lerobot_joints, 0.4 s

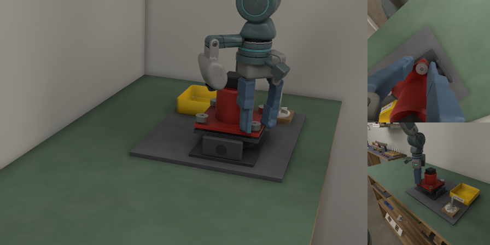R joints -18 36 110 0 34 52, 520 155 88, 0 0 -100, 56 83 0, 34. Torso joints 256. Camera 40 1086 488, 53 -77 -36, -82 -58 4
{"j1.pos": -17.5, "j2.pos": 35.9, "j3.pos": 110.4, "j4.pos": 0.0, "j5.pos": 33.7, "j6.pos": 51.8, "grip.pos": 38, "t1.pos": 256.0}

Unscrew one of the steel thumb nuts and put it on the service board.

{"j1.pos": -17.0, "j2.pos": 36.4, "j3.pos": 109.4, "j4.pos": 0.2, "j5.pos": 34.4, "j6.pos": 82.9, "grip.pos": 38, "t1.pos": 256.0}
